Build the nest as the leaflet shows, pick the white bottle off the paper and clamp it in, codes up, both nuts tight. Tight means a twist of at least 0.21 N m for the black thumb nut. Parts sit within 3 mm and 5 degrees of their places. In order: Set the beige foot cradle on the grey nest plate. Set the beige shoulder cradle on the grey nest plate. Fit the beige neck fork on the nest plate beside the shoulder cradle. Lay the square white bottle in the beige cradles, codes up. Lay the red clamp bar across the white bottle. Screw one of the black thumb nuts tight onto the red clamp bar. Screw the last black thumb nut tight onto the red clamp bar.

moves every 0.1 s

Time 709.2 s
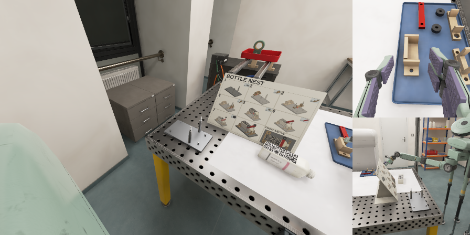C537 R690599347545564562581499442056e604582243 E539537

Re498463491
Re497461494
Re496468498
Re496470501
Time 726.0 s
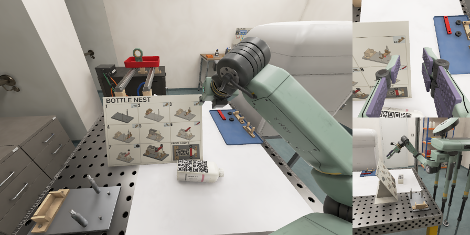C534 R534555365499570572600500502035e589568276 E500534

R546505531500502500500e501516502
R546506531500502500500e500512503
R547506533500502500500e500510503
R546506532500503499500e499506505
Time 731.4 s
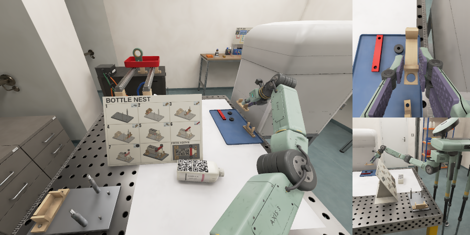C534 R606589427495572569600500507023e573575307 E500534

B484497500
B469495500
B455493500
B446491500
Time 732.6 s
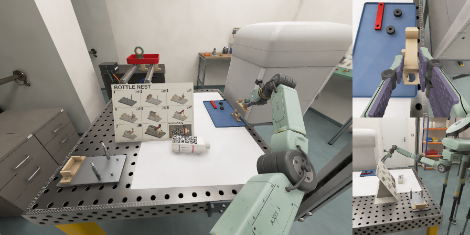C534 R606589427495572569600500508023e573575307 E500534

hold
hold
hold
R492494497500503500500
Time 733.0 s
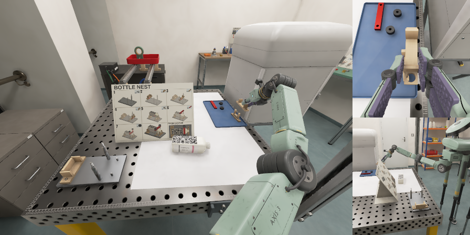C534 R606589427495572569600500508023e573575307 E500534

R481487494500507500500
R470480489500511500500
R462477486500513500500
R457476482500513501500
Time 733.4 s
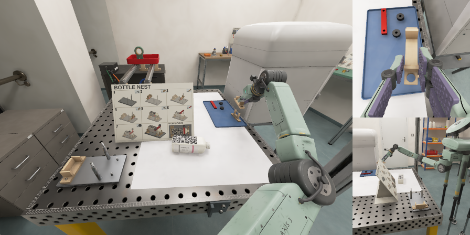C534 R595582423506572570600499493023e579576299 E500534

R454476479499511501500
R454479475499508501500
R455482473499506501500
R455486470e505497490
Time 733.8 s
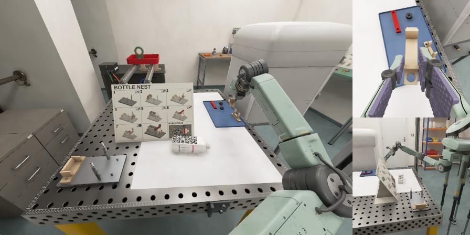C534 R578574414514572568598499480023e582572293 E500534

R456489469499500500500
R457493466499497500500
R458495463499494501500
R460499462499491501500
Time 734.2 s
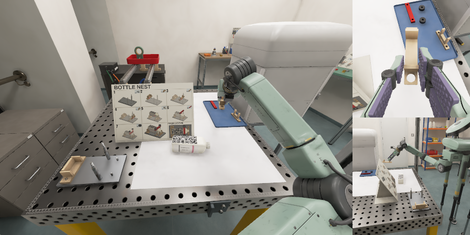C534 R559570400514571569598499481023e585573287 E500534

R459501461499490500500
R460502462499490500500
R459503463499489501500
R457505465499490501500
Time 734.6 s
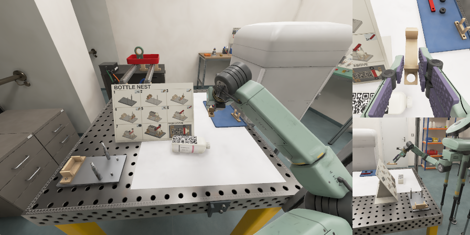C534 R540570382503571570600499496023e588575281 E500534

R454506467499491501500
R453506471499493500500
R450507474499494500500
R449508478499495500500
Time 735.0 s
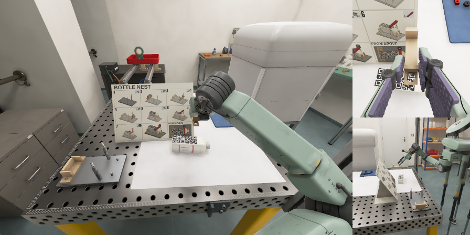C534 R523573370497572570600499505023e587575282 E500534

R448509482
R447510485e485486531
R446510486500499501500
R447509485
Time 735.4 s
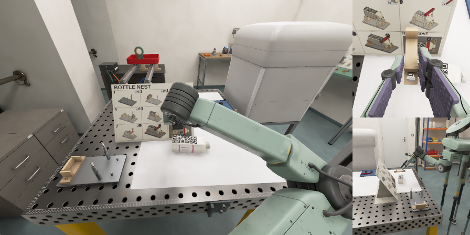C534 R501577362495572569600499508023e581569294 E500534

R448508484
R447507482
R448505481
R449503479
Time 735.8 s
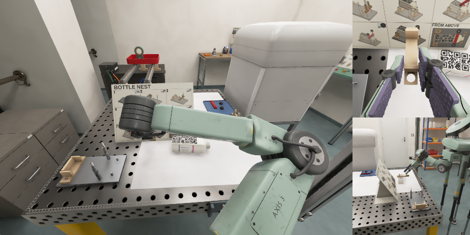C534 R476580354494572570600500509023e568557309 E500534

R449502478
R450501476499500500500e448474531
R450499475
R451498474500500500500
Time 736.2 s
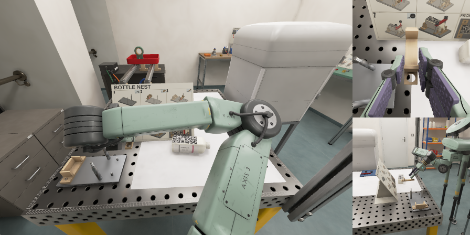C534 R455581344494572569600500508023e546545322 E500534

R452498474
R452499474
R455499476500501501500
R463499480e453488504
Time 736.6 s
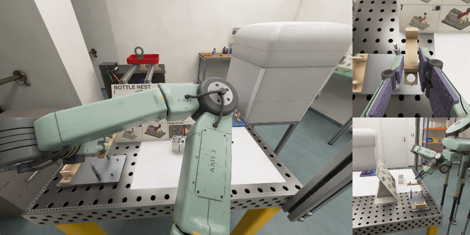C534 R435580333495572570600500507023e521535326 E500534

R475499486
R487499493
hold
R500500500
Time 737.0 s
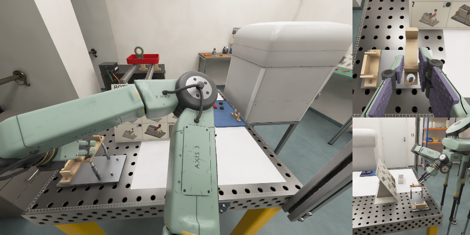C534 R428580329495572569600500507023e512533327 E500534

hold
hold
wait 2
R500500501
hold
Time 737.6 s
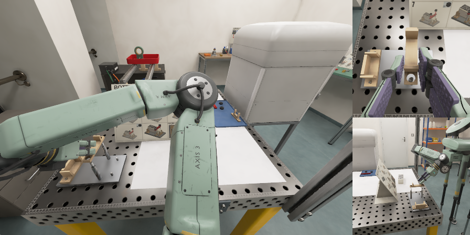C534 R428580330495572569600500507023e512533327 E500534

hold
hold
R500506500500499499500
R501513500
R501517500
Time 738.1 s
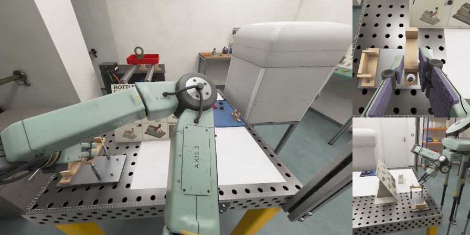C534 R428582330495572569600499508023e512534327 E500534

R500517500
R499517499
R500518499
R500520500
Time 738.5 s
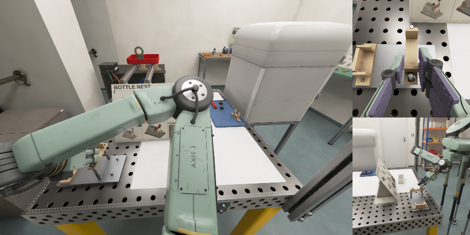C534 R428591330495572570600499508023e511536329 E500534

R500523500
R500525500
R500525500
R500525500
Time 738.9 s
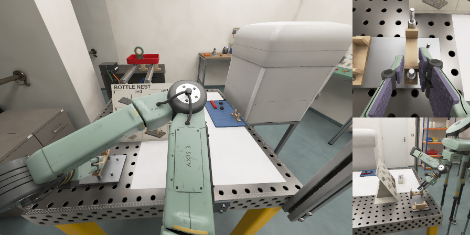C534 R428601330495572570600499508023e508539331 E500534

R501524500
R501519500
R500514499
R500507499
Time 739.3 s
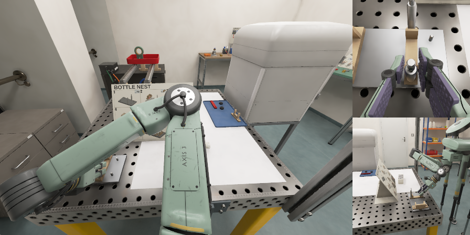C534 R428609330495572569600499508023e506542332 E500534

R500502500
hold
hold
R500501500500500500515
hold
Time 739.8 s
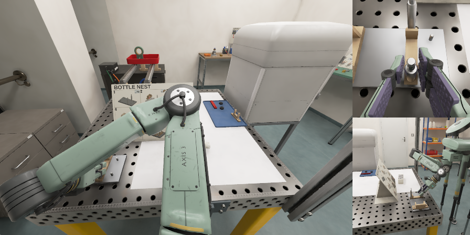C534 R428609330495572569600499508025e506542332 E500534

hold
hold
hold
hold
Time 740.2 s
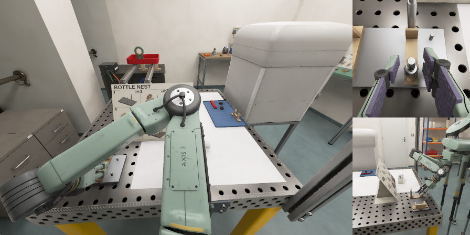C534 R428609330495572569600499508038e506542332 E500534

R500496497
R501490491
R501484485
R501482483
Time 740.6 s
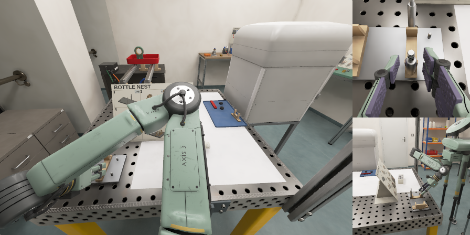C534 R428604325495572569600500508038e505541331 E500534

R501480485
R501478490
R502475501
R502471517e519497498
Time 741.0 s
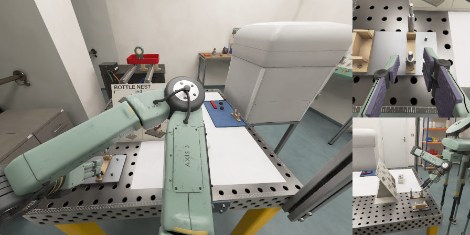C534 R429594323495572569600500508038e506536329 E500534

R502469532
R503468543
R506469547500500500500
R511469548500501500500
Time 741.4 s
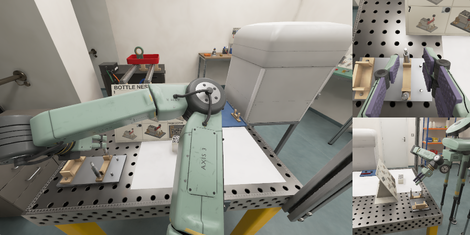C534 R431581341495572569600499508038e518537328 E500534

R518473545
R527476542500500500500
R536480537500500500500
R543484533
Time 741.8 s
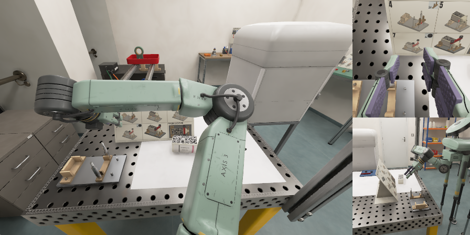C534 R443571358496573568600499507038e533539325 E500534

R547489529500501500500e543516487
R550490527
R552491526
R551491525
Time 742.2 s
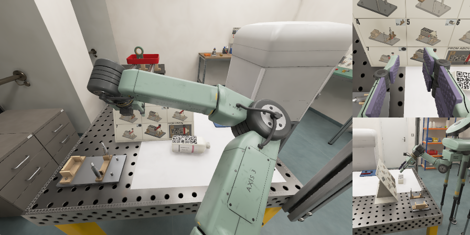C534 R462567368496573568600499507038e551546318 E500534

R550492524500501500500
R550492524
R551492525
R552492525
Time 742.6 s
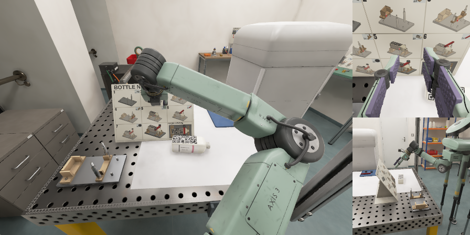C534 R486563380496574568600500506038e565552310 E500534

R551493524
R552494524e518516485
R552496524500500500500
R553498524
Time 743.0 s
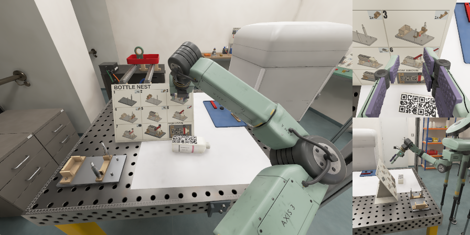C534 R508561391496574567600500507038e573559303 E500534

R552500523500499500500
R553501522
R552503521499499499500
R552505521500498499500
